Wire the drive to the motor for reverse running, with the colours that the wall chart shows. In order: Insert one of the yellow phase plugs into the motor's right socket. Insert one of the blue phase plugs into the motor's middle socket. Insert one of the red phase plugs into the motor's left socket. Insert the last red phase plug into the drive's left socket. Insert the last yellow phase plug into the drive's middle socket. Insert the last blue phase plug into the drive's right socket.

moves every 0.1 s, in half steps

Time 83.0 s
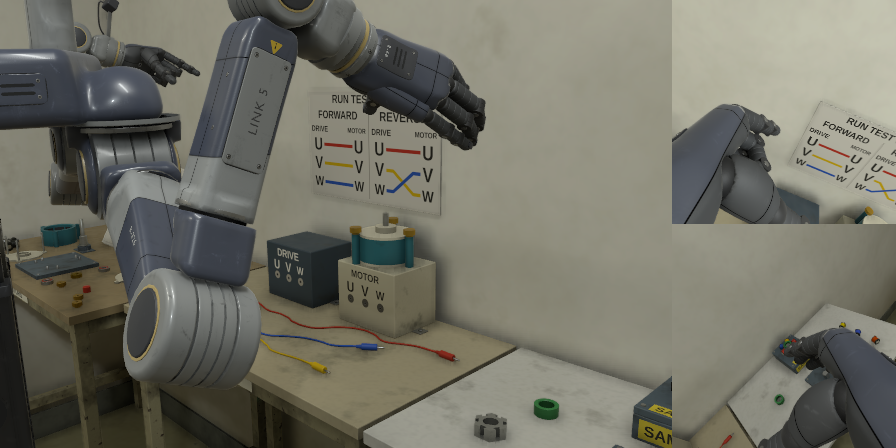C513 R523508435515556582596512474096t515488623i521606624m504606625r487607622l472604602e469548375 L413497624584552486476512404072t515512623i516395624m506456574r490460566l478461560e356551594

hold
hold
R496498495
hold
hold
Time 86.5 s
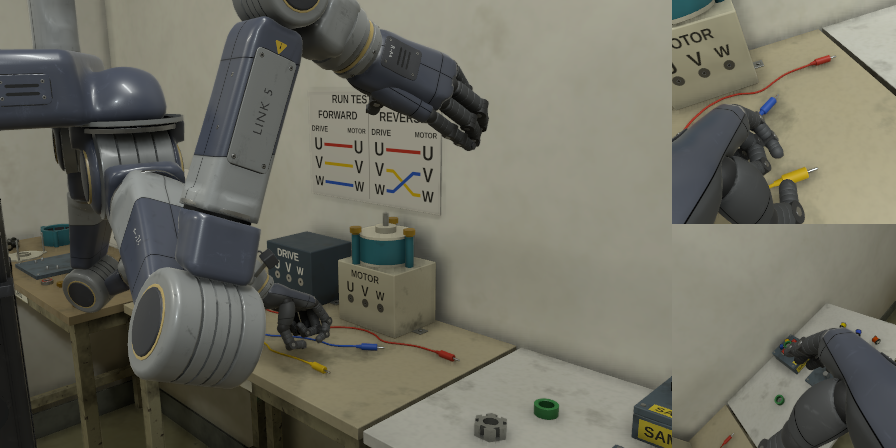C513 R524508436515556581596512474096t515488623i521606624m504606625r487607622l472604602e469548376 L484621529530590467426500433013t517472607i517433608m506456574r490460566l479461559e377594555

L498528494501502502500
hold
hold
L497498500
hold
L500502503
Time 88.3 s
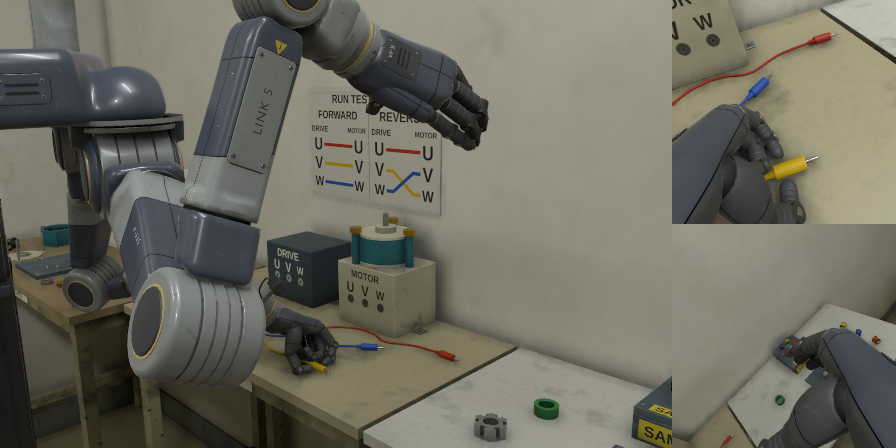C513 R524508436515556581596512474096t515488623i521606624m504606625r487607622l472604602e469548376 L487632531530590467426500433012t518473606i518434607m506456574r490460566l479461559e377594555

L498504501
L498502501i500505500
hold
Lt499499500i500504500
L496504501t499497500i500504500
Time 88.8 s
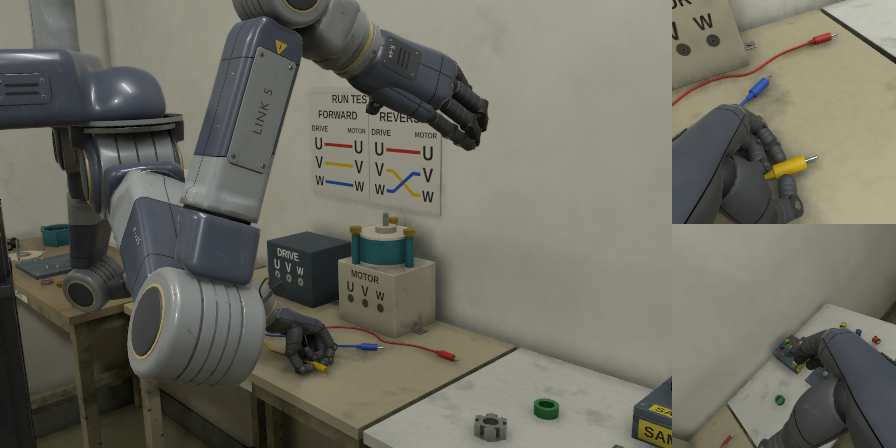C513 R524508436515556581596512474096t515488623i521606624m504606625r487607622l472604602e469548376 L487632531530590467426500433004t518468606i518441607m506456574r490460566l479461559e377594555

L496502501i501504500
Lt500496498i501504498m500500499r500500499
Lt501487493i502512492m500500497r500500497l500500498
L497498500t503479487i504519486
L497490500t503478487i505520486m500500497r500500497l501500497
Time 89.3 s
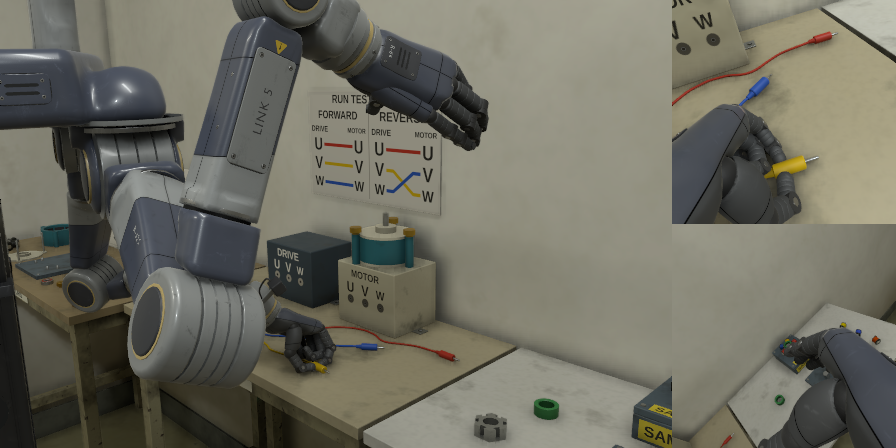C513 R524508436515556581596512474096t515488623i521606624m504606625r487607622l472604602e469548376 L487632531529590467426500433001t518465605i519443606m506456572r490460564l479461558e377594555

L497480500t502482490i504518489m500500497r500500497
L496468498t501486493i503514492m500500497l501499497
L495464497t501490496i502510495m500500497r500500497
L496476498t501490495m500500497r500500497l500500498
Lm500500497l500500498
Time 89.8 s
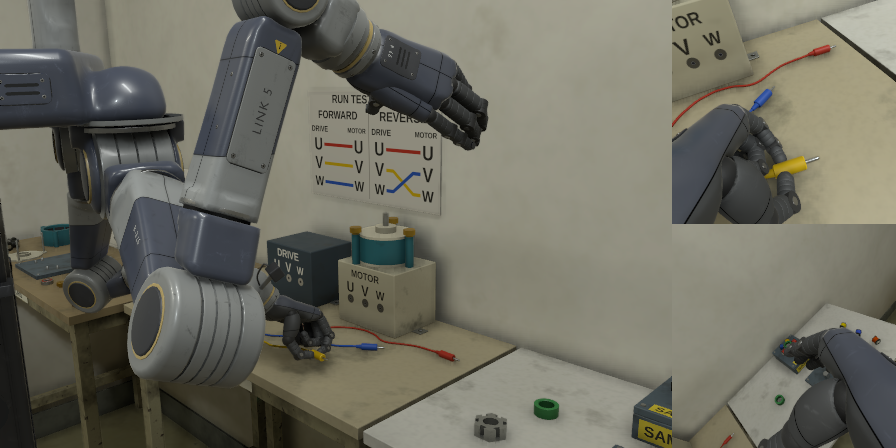C513 R524508436515556581596512474096t515488623i521606624m504606625r487607622l472604602e469548376 L486625530530590467426500433001t518465606i519443608m506456567r490460560l479460554e377594555

Lm500500497r500499497l500500498
hold
Lm500499497l500499498
hold
Lr500499499
L496498501
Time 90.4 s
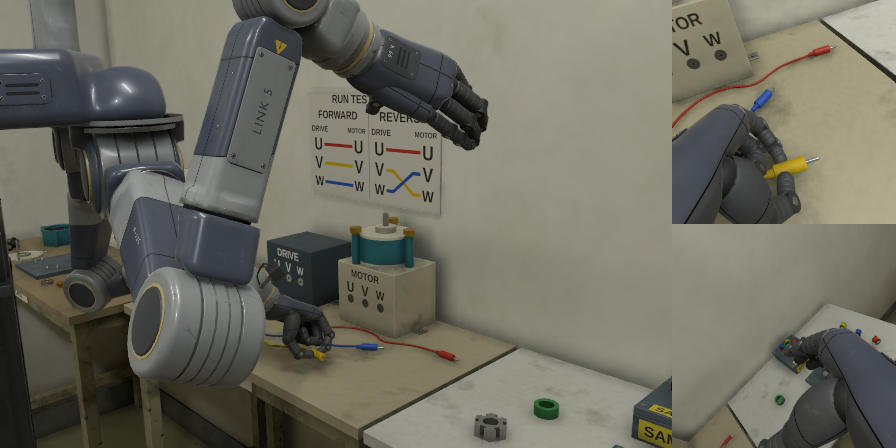C513 R524508436515556581596512474096t515488623i521606624m504606625r487607622l472604602e469548376 L486625530529590467426500433001t518465606i519443608m506455563r490459557l478459551e377594555

hold
L497500502r499499499l500499500
hold
hold
hold
Le505496513
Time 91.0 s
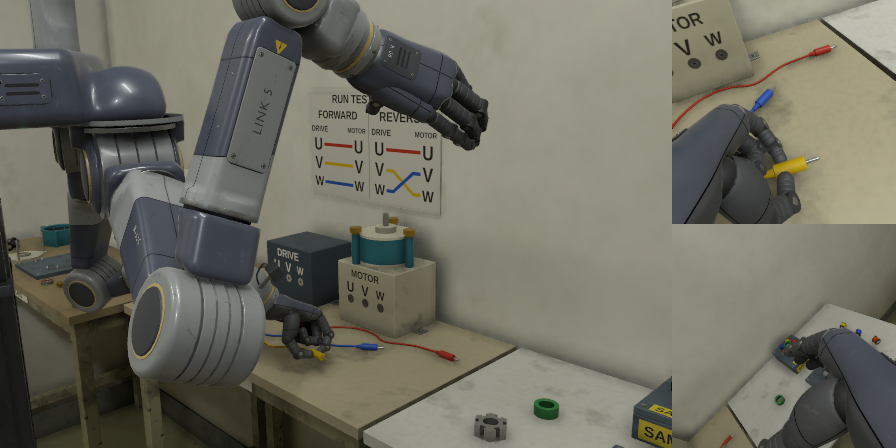C513 R524508436515556581596512474096t515488623i521606624m504606625r487607622l472604602e469548376 L486625530529590467426500433001t518465606i519443608m506455563r490458556l478458551e377594555

Le512492531
Le515486542
Le518484546
Le523480548
Le525478549
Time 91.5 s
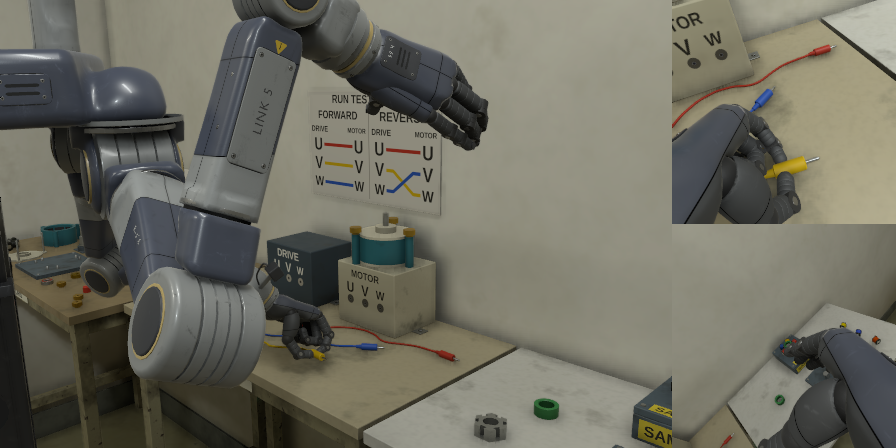C513 R524508436515556581596512474096t515488623i521606624m504606625r487607622l472604602e469548376 L486625530529590467426500433001t518465606i519443608m506455563r490458556l478458551e381590567

L498496501500498500500e524480540
L501494504497492500500e514494512
L506490511493480501500
L510486520488466501500
L515484526486456501500
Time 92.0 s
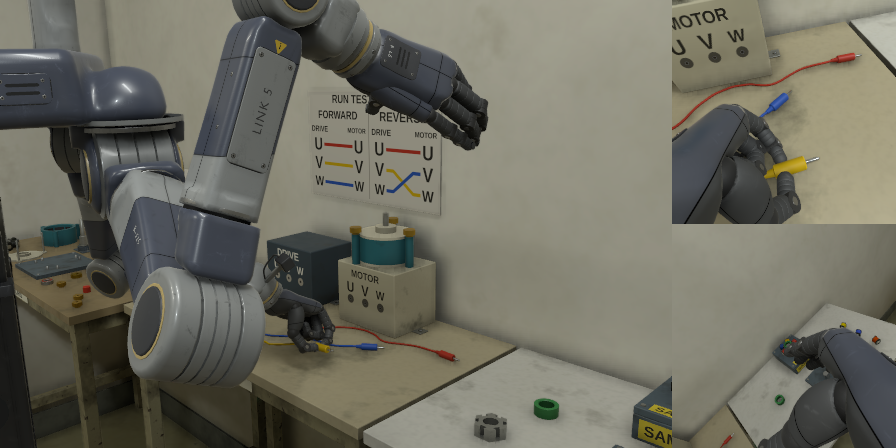C513 R524508436515556581596512474096t515488623i521606624m504606625r487607622l472604602e469548376 L488623534535588467440494420001t518465606i519443608m506455563r490458556l478458551e385591566

L519484531483450501500
L519486534483448501500e520528418
L516490533484450502500t502490495i502511494r500499500e536514455
L515492532484452502500e550500499
L520492535486450501500i502510494e561490529
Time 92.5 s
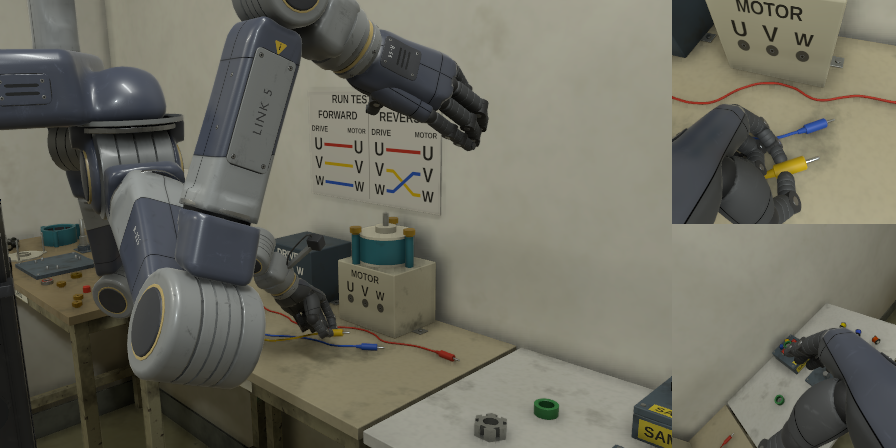C513 R524508436515556581596512474096t515488623i521606624m504606625r487607622l472604602e469548376 L494620543548584474484479404001t518465606i519443608m506455563r490457556l478458551e392596552

L523490536484448499500t502489494i502511493e567484534
L523492533483446501500t502486492i502514491e567482527
L523494533483446501500t502484491i502516490e564480521
L523494533483448501500t502482489i503518488e561478516
L521496534483448501500i502517488
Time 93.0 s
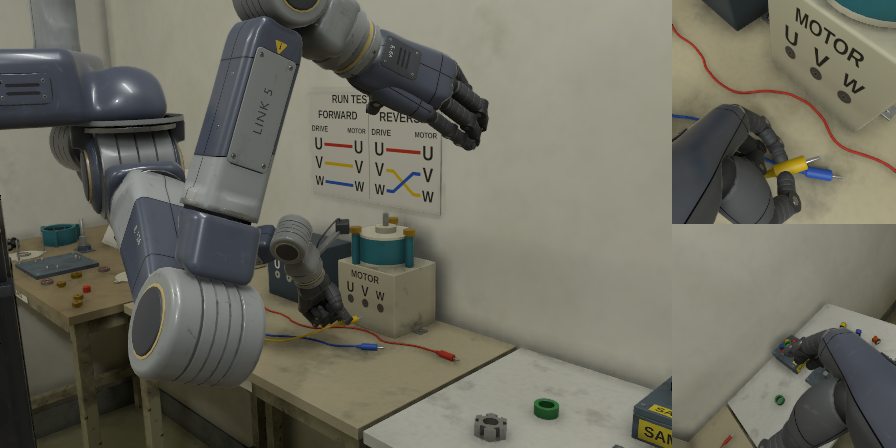C513 R524508436515556581596512474096t515488623i521606624m504606625r487607622l472604602e469548376 L502618553557581488533464413001t518465606i519443608m506455563r490457556l478458551e410591559

L521498534483448501500t502485491i502515490r500499499l500500499
L522498531483450501500t502487493i502513492
L518500526486458501500t502490495i502510494
L514500522488468501500
L509500515493478501500
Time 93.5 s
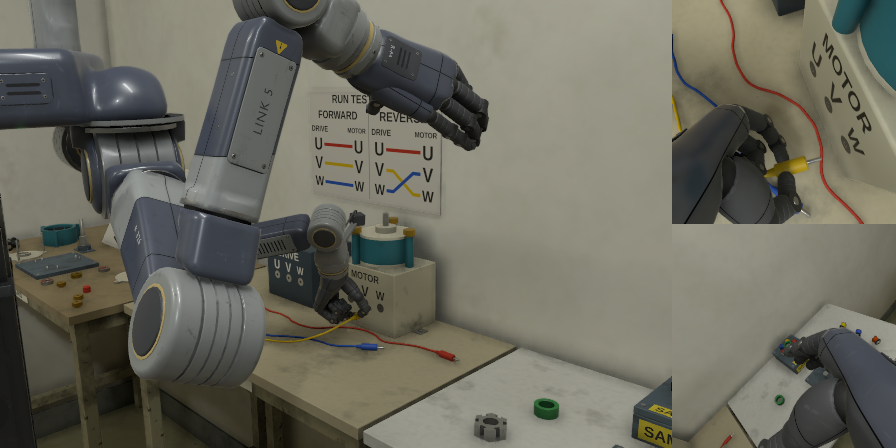C513 R524508436515556581596512474096t515488623i521606624m504606625r487607622l472604602e469548376 L507619560558581500564454438001t518465606i521443608m506455563r490456555l478458550e422586559

L505500509494486499500
hold
hold
hold
L501500504497498502500
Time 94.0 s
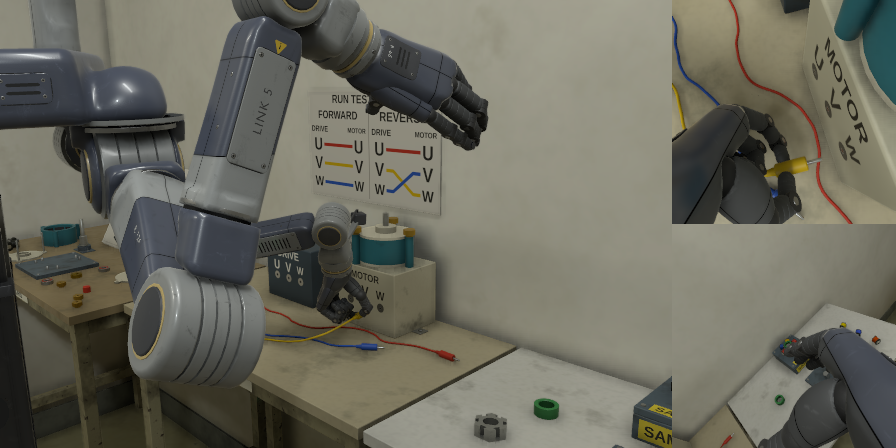C513 R524508436515556581596512474096t515488623i521606624m504606625r487607622l472604602e469548376 L508619561558581501566453442001t518465606i522443608m506455563r490456555l478458550e424585558

L506500508495496506500
L509498511490496510500
L511498511486496511500
L511498514491496507500
L510498513495498504500
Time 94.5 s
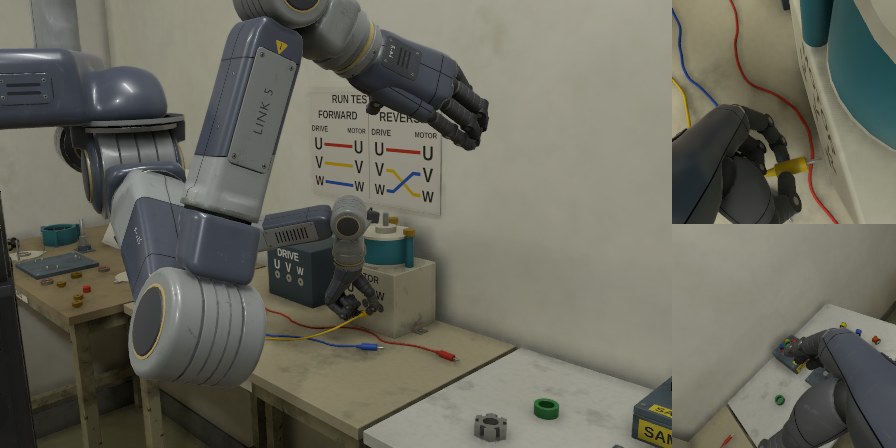C513 R524508436515556581596512474096t515488623i521606624m504606625r487607622l472604602e469548376 L511619564552586496572454448001t518465606i522443608m506455563r490456555l478458550e430581559

L507498509
L506500508
L507498509t503489494i499511493l501500501e509490508
L509498511e510488510
L511498514t503488494
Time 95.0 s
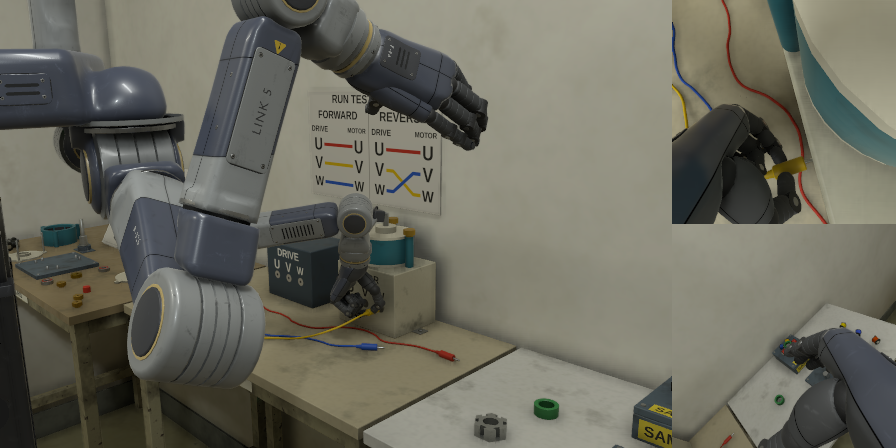C513 R524508435515556582596512474096t515488623i521606624m504606625r487607622l472604602e469548376 L513619566551586496572454449001t518466606i519443607m506455563r490456556l478458551e432579561

L511498517t504485492i503512493
L512498516t504483490i503515491
L514498517t505481489i504517489
L514496517t506479487i505519487
L514496517t504478486i505521485
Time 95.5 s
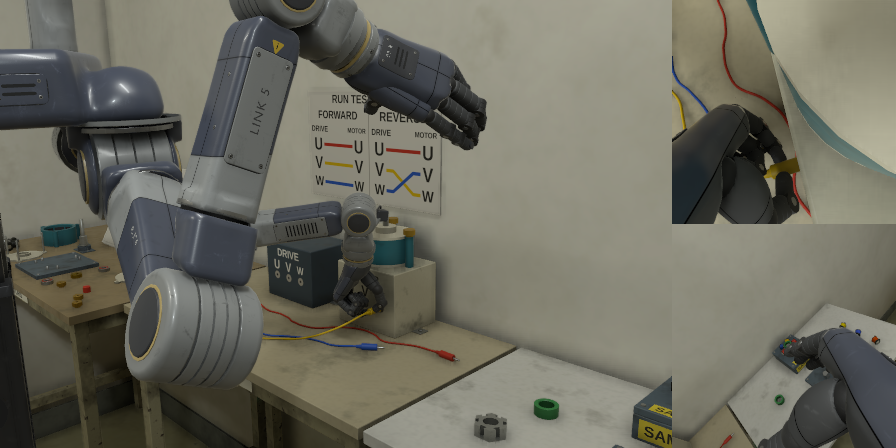C513 R524508435515556582596512474096t515488623i521606624m504606625r487607622l472604602e469548376 L515619567551586495573454449001t516464605i518443607m506455563r490456556l478458551e434577561

L515496519
hold
L506496508
L500498503
L500498503
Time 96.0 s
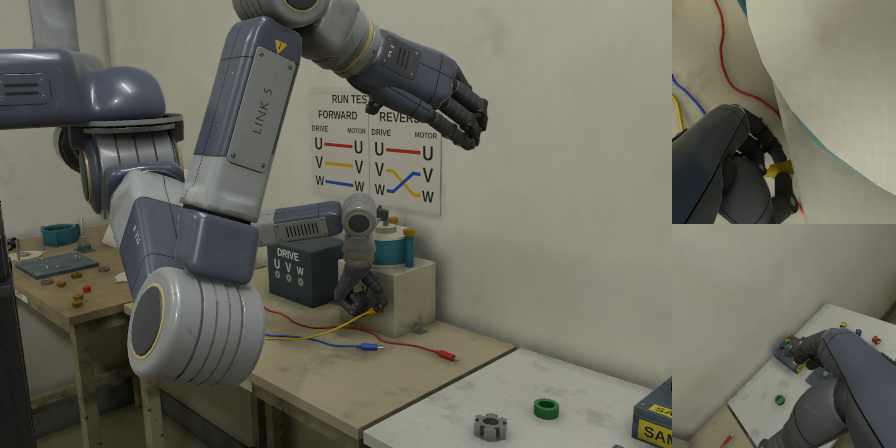C513 R524508436515556581596512474096t515488623i521606624m504606625r487607622l472604602e469548376 L515619568552586496572454449000t516464606i518443607m506455563r490456556l478458551e434577561

hold
hold
L498498501
hold
L498500501
hold
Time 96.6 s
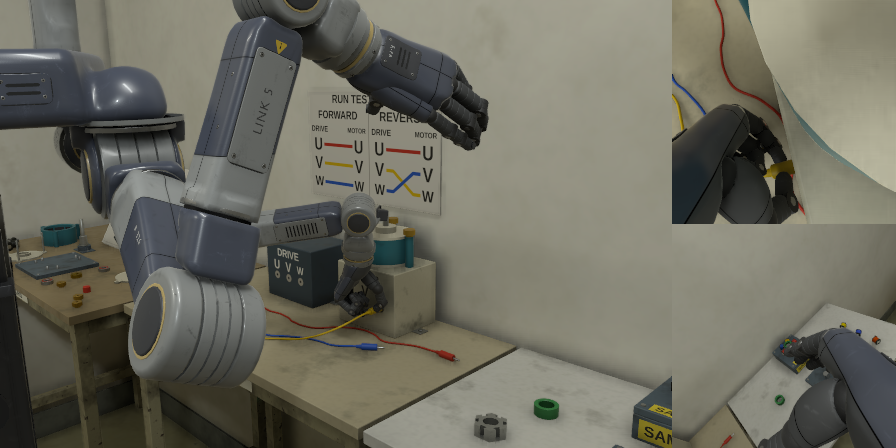C513 R524508436515556581596512474096t515488623i521606624m504606625r487607622l472604602e469548376 L515619568552586496572454449000t516465606i518443607m506455563r490456556l478458551e434577561

hold
Lt502488493i502512493
L500498503t499500500i500501500
Lt500502500i499499500
L501494504t500503500i496497500
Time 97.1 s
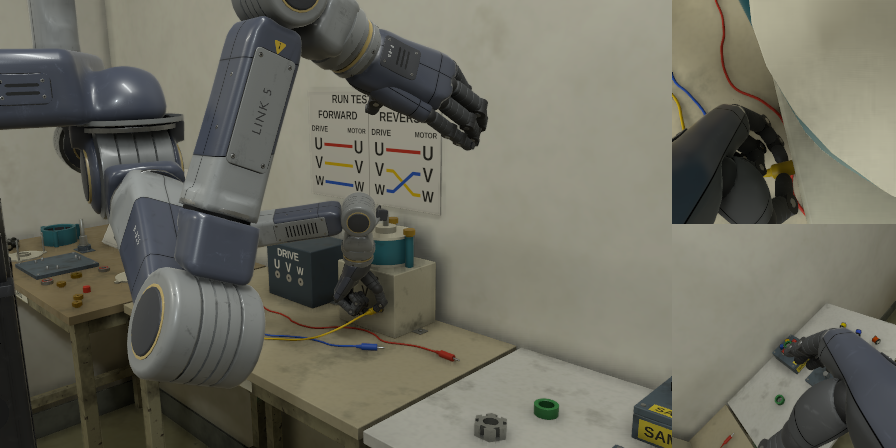C513 R524508436515556581596512474096t515488623i521606624m504606625r487607622l472604602e469548376 L515619568551586496573454449003t515466606i519441608m506455563r490456556l478458551e434577561

L491484502t501504501i498497499
L480474498503502500500t500507500i498492499m500501503r500501502l500501501
L471484482508516501500t500505500i498492499m500501507r500502505l501503503
L467502470518532501500t501503500i499495500m500502507r500501504l501502505
L473512468526542500500t501501500m500501507r500502506
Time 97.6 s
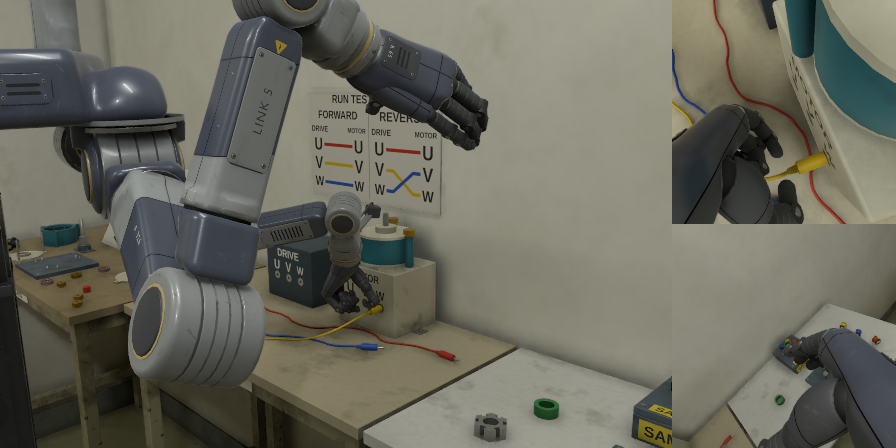C513 R524508436515556581596512474096t515488623i521606624m504606625r487607622l472604602e469548376 L509616563550586496563460433013t516472606i517433607m506457569r490458560l479461555e429581561

L481516469530550502500m500500505r500500504l500500502e468518505
L485520471531552501500r500500502l500500502e468516507
L486522473531552501500m500499502r500500502
L487520477531552501500l500500502
L488520479528550501500
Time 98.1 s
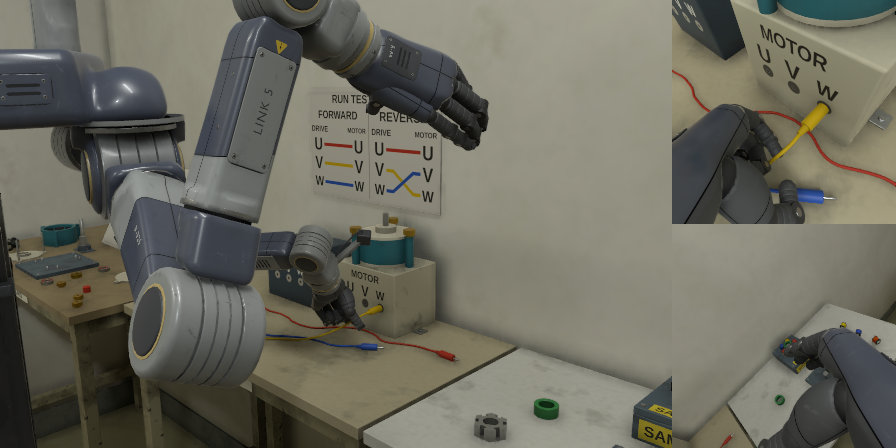C513 R524508436515556582596512474096t515488623i521606624m504606625r487607622l472604602e469548376 L506622556547588497521486403013t517473606i517433607m506456574r490459564l478461557e418586562

L491520482524542502500r500501501l500500502
L493518488520532500500r500501501e475506507
L494514492513522500500
L494510495508514501500r500500501l501500501
L496506498r500500501
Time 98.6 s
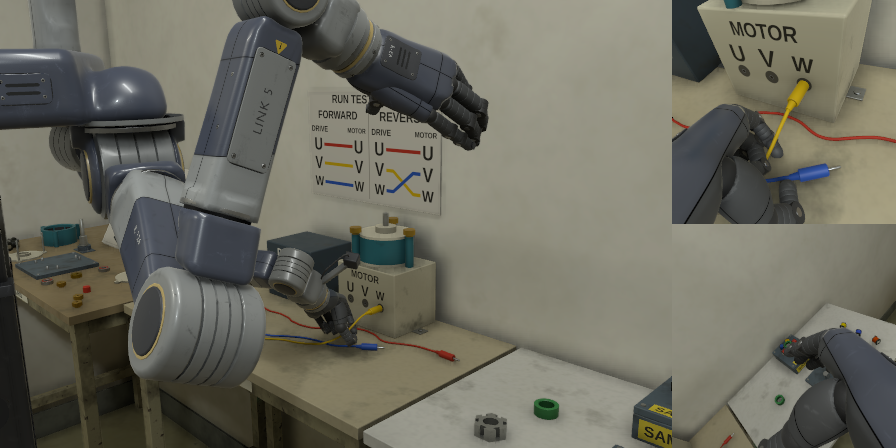C513 R524508436515556581596512474096t515488623i521606624m504606625r487607622l472604602e469548376 L504626553546589499497500400013t517473606i517433607m506456574r490460566l478461559e412588563

hold
hold
L510504500
L522512498499500498500
L522520498
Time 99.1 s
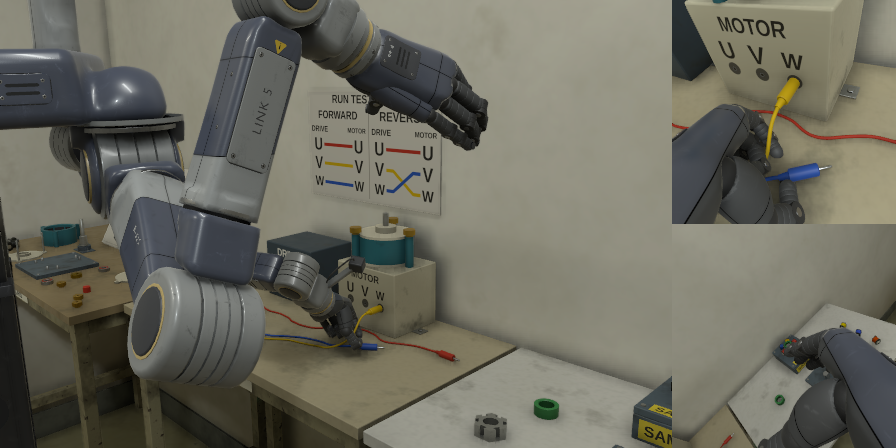C513 R524508436515556581596512474096t515488623i521606624m504606625r487607622l472604602e469548376 L508629553546589499497500400013t517473606i517433607m506456574r490460566l479461560e414588563

L516524501m500500501
L506518501
L499512498
L496508498
L497504500
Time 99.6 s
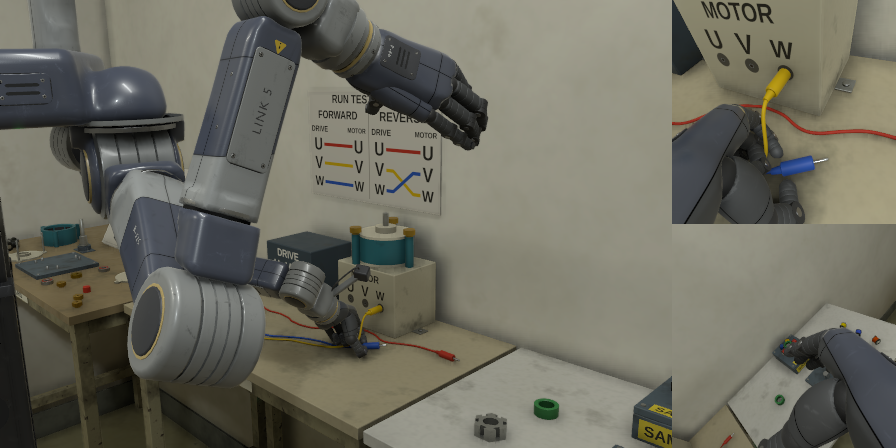C513 R524508436515556581596512474096t515488623i521606624m504606625r487607622l472604602e469548376 L509632553546589499497500400013t517473606i517433607m506456574r490460566l479461560e415588562

hold
hold
hold
L500498500
L501494502m500501500
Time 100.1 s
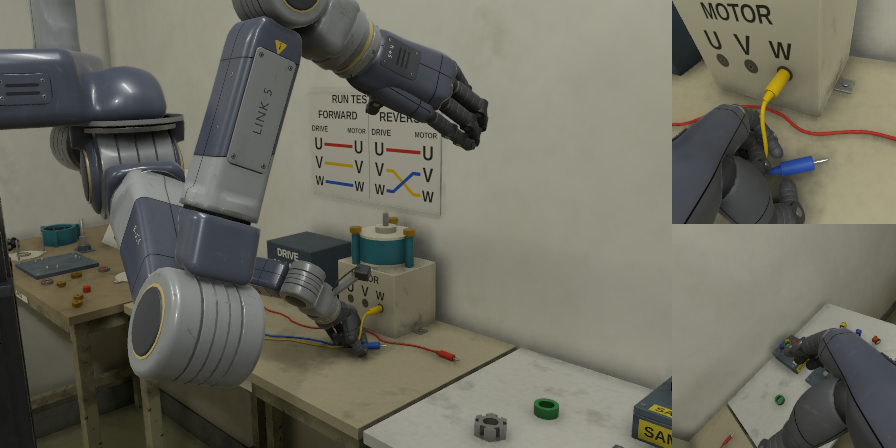C513 R524508436515556581596512474096t515488623i521606624m504606625r487607622l472604602e469548376 L509632553546589499497500400013t517473606i517433607m506456574r490460566l479461560e415588562

L501498502
L501502502
L501502502
L501502502
hold
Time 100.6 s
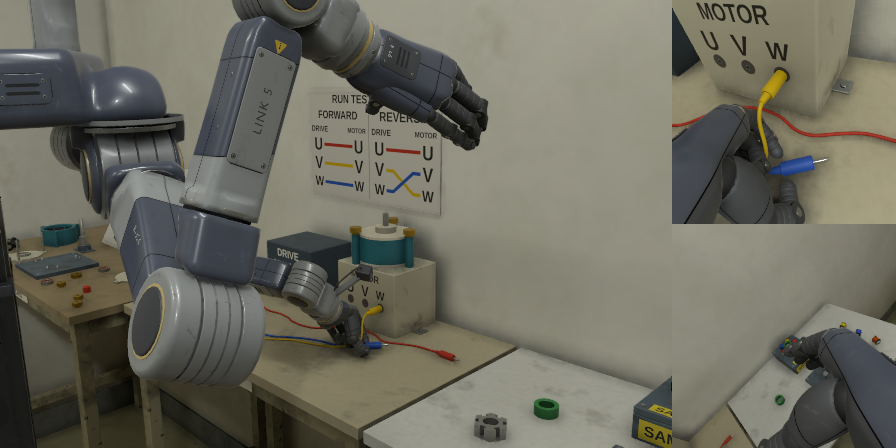C513 R524508436515556581596512474096t515488623i521606624m504606625r487607622l472604602e469548376 L510632553546589499497500400013t517473606i517433607m506457574r490460566l479461560e416587562

Lm499499500
L497502500
hold
Lt500500501m500500501
hold
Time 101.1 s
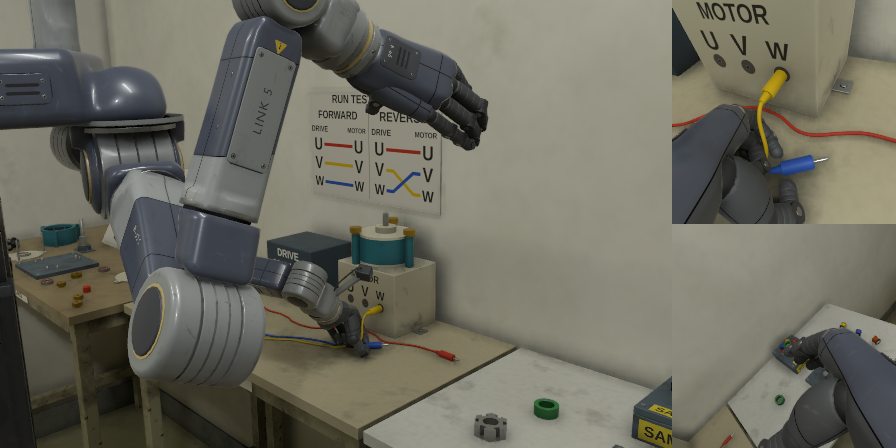C513 R524508436515556581596512474096t515488623i521606624m504606625r487607622l472604602e469548376 L510632553546589499497500400013t517473606i517433607m506456574r490460566l479461560e416587562

L498494501
L498486501
L496476501499490498500m501500501
L494468499499480498500e524490499
L490476497502478499500
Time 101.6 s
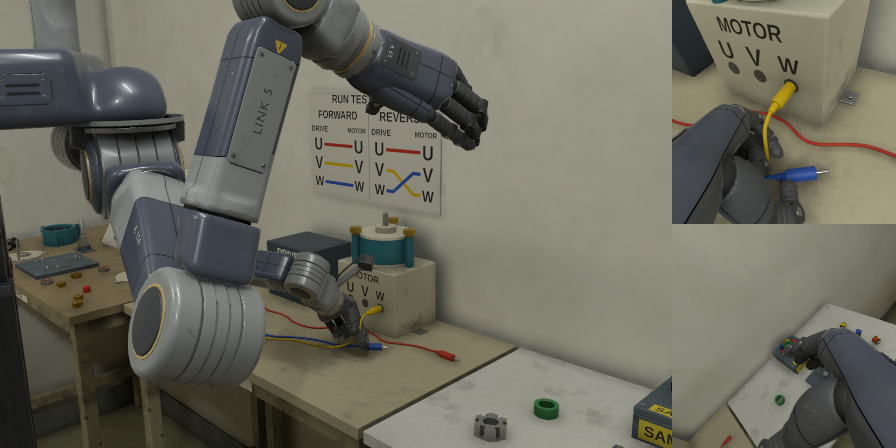C513 R524508436515556581596512474096t515488623i521606624m504606625r487607622l472604602e469548376 L510627553547588503507499400013t517473607i517433607m507457575r490460566l479461560e418586562

L485488497502478499500
L485496497500484500500m500500499
L488500497500490500500
L492500499500494500500
hold
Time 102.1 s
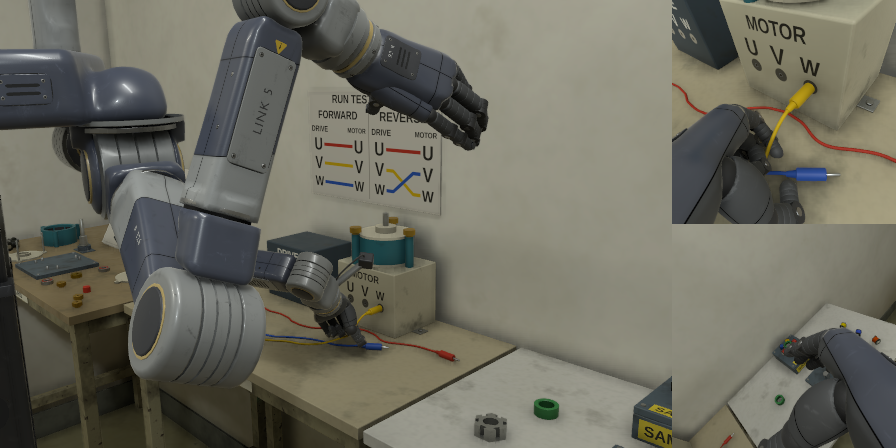C513 R524508436515556581596512474096t515488623i521606624m504606625r487607622l472604602e469548376 L507626552546588508518500402013t517473607i517433607m507457574r490460566l479461560e421586560

hold
L512506503
L524514504498498501500
L521520504
L512524503500498500500
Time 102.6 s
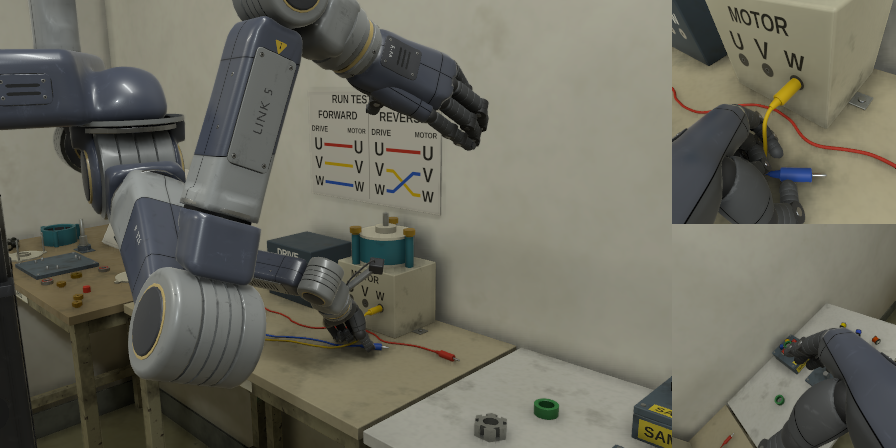C513 R524508436515556581596512474096t515488623i521606624m504606625r487607622l472604602e469548376 L511630553546589508519500402013t517473607i517433607m507457574r490460566l479461560e424585559

L506520501
L501512502m499500500
L498506501
L497504500
hold
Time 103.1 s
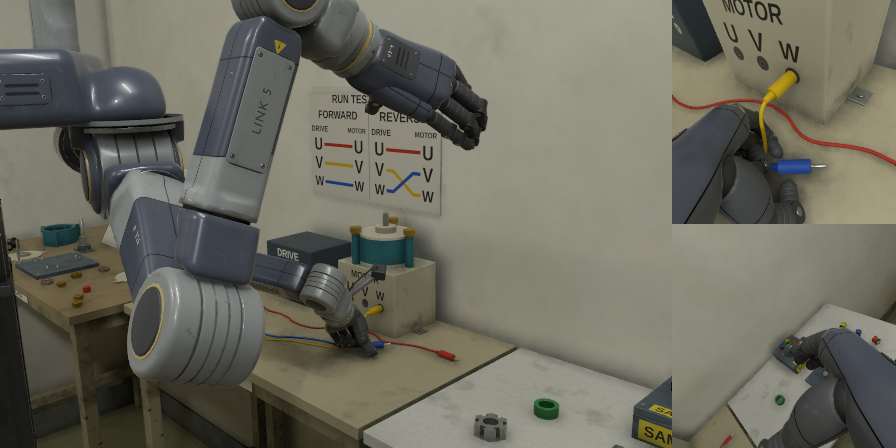C513 R524508436515556581596512474096t515488623i521606624m504606625r487607622l472604602e469548376 L512632553546589509519500402013t517473607i517433607m506457574r490460566l479461560e425585558

Lt500500499
hold
L498496501
L498486501
L498474501498494501500m500500501
L500466500500486503500
